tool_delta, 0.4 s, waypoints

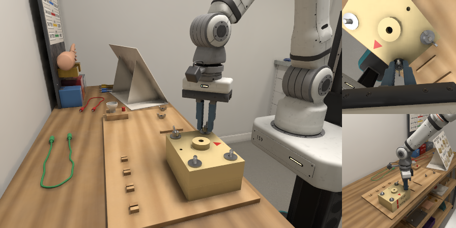R 87 222 511, 1 100 0, -91 1 41, 16. Camera 328, 0 35 94, 100 0 0

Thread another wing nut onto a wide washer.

R500500499500500500511
